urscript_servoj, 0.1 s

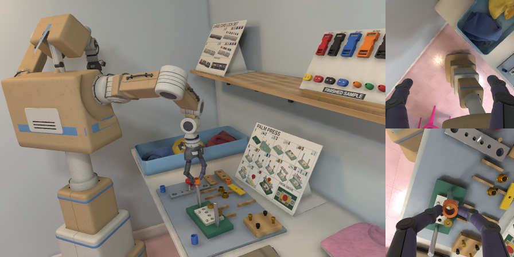R joints 64 113 -101 126 -55 -11 122, 102 -531 927, 0 0 -100, 92 -40 0, 22, tips 0 -19 146, 0 20 146. L joints 139 11 -113 87 -84 48 -112, 377 159 1252, 0 0 -100, 0 -100 0, 126, tips 0 75 146, 0 -74 147. Torso joints 602. Base. Camera -887 -1043 1497, 85 43 -30, 42 -90 -10
servoj([1.1171, 1.9717, -1.7582, 2.1913, -0.9583, -0.1908, 2.1249]) # right
rq_move(210) # right
set_thumb([0.000, -0.019, 0.146]) # right
set_index([0.000, 0.020, 0.146]) # right
servoj([2.4321, 0.1977, -1.9636, 1.5133, -1.4628, 0.8420, -1.9517]) # left
rq_move(0) # left
set_thumb([0.000, 0.075, 0.146]) # left
set_index([0.000, -0.074, 0.147]) # left
set_torso([0.602])
set_base([0.000, 0.000, 0.0000])

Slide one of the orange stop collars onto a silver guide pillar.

servoj([1.1153, 1.9642, -1.7732, 2.1823, -0.9425, -0.1960, 2.1179]) # right
rq_move(240) # right
set_thumb([0.000, -0.010, 0.142]) # right
set_index([0.000, 0.006, 0.141]) # right
servoj([2.4319, 0.1969, -1.9641, 1.5124, -1.4628, 0.8423, -1.9521]) # left
set_base([0.000, 0.000, -0.0001])
